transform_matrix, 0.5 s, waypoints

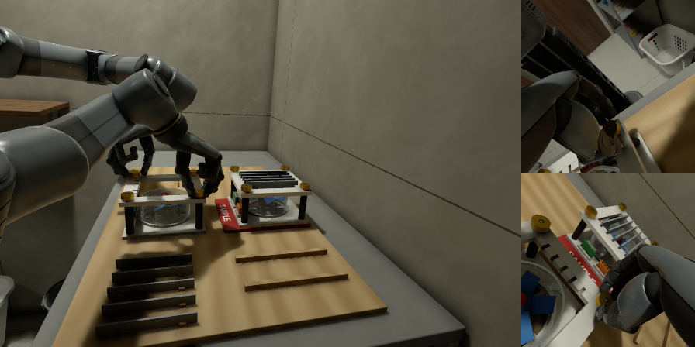R 539 44 932, 1 -1 -100, 94 34 0, 14, tips 16 32 123, 25 64 124, 6 62 124, -14 43 57. L 394 184 933, 0 0 -100, 100 2 0, 26, tips 17 -25 123, 25 -68 124, 6 -68 124, -13 -42 58. Base. Camera 500 -567 1171, 26 92 -31, 97 -25 7
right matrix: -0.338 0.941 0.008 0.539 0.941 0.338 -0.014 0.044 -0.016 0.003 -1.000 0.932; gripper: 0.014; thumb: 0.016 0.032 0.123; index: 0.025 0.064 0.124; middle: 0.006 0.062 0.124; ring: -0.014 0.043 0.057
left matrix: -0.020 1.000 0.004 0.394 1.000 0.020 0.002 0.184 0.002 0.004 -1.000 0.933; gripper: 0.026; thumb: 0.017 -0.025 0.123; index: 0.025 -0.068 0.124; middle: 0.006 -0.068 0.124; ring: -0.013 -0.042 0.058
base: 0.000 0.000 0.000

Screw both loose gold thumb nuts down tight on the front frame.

right matrix: -0.341 0.940 0.006 0.541 0.940 0.341 -0.015 0.042 -0.016 0.001 -1.000 0.933; gripper: 0.000; thumb: 0.021 0.061 0.111; index: 0.024 0.049 0.119; middle: 0.006 0.049 0.118; ring: -0.013 0.043 0.057
left matrix: -0.366 0.931 0.002 0.394 0.931 0.366 0.003 0.184 0.002 0.004 -1.000 0.936; gripper: 0.030; thumb: 0.017 -0.023 0.124; index: 0.025 -0.069 0.124; middle: 0.006 -0.071 0.124; ring: -0.013 -0.040 0.066
base: 0.000 0.000 -0.001
